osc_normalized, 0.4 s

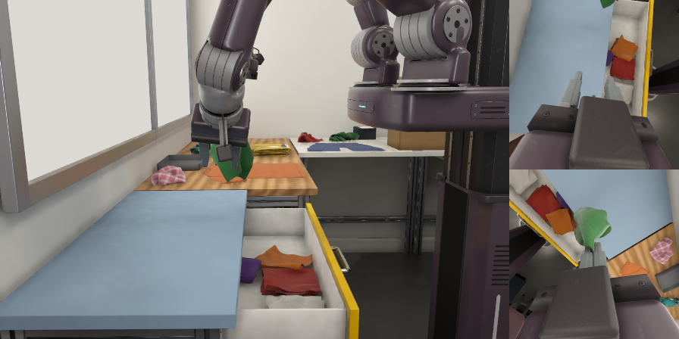R 439 -133 1086, 13 3 -99, 91 -40 11, 6. L 447 201 1001, 9 -68 -72, -99 0 -12, 44. Base. Camera 376 994 1136, 1 -98 -19, -100 -1 -1

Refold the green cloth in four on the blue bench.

[0.105, 0.235, 0.145, -0.061, -0.111, 0.398, 1.00, 0.021, -0.034, 0.074, -0.031, -0.011, 0.000, 0.07, 0.000, 0.000, 0.000]
